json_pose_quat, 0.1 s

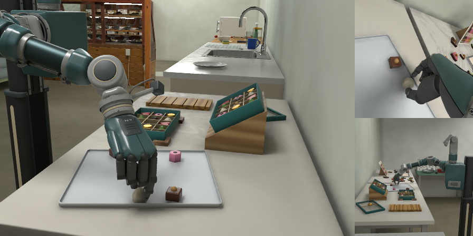R 668 -414 31, -1 0 -100, 86 -50 0, 17, tips 15 25 124, 15 70 125, 6 44 74, -10 40 66, -21 39 60. Base. Camera 992 -927 352, -42 86 -29, 90 44 3
{"arm": {"position": [0.668, -0.414, 0.031], "rotation": [0.000, 0.867, 0.498, -0.003], "gripper": 0.017, "thumb": [0.015, 0.025, 0.124], "index": [0.015, 0.070, 0.125], "middle": [0.006, 0.044, 0.074], "ring": [-0.010, 0.040, 0.066], "little": [-0.021, 0.039, 0.060]}, "base": [0.000, 0.000, 0.000]}

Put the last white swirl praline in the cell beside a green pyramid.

{"arm": {"position": [0.668, -0.414, 0.028], "rotation": [0.001, 0.867, 0.498, -0.002], "gripper": 0.012, "thumb": [0.015, 0.027, 0.124], "index": [0.015, 0.065, 0.125], "middle": [0.007, 0.044, 0.074], "ring": [-0.010, 0.041, 0.066], "little": [-0.021, 0.039, 0.059]}}
